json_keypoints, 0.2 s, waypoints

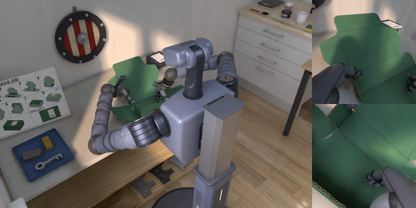R 485 -165 33, -27 5 -96, 96 3 -26, 95, tips 15 -7 123, 21 103 125, 5 103 125, -12 103 122, -28 102 103. L 577 0 96, -25 -59 -77, -95 29 8, 96, tips 15 11 123, 21 -105 124, 5 -108 125, -14 -119 117, -28 -103 103. Base. Camera -621 634 1143, 64 -43 -64, -58 -81 -3
{"right": {"points": [517.0, -170.9, 148.2, 429.8, -166.8, 47.8, 540.4, -163.2, 17.5], "thumb": [15.4, -6.9, 123.0], "index": [20.9, 102.9, 124.9], "middle": [4.7, 102.7, 125.4], "ring": [-12.4, 103.4, 121.6], "little": [-28.2, 102.3, 103.3]}, "left": {"points": [606.9, 71.4, 188.3, 521.9, 17.4, 101.1, 632.4, -16.6, 91.5], "thumb": [15.0, 11.2, 123.3], "index": [21.1, -105.0, 124.5], "middle": [4.9, -108.2, 125.1], "ring": [-13.5, -118.9, 116.9], "little": [-27.8, -103.1, 102.9]}, "base": [0.0, 0.0, 0.000]}

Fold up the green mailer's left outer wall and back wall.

{"right": {"points": [519.6, -172.5, 130.8, 425.5, -167.7, 36.6, 534.9, -163.6, -1.3], "thumb": [14.8, -5.4, 123.3], "index": [20.8, 102.9, 125.2], "middle": [6.2, 109.7, 126.4], "ring": [-12.3, 103.6, 121.5], "little": [-28.1, 102.5, 103.2]}, "left": {"points": [576.4, 73.2, 178.3, 488.9, 20.3, 92.8, 598.9, -14.7, 80.7], "thumb": [14.9, 12.2, 123.0], "index": [20.8, -105.8, 124.5], "middle": [3.7, -107.8, 125.3], "ring": [-11.4, -104.9, 122.4], "little": [-28.0, -104.8, 101.7]}, "base": [-0.1, 0.0, 0.000]}
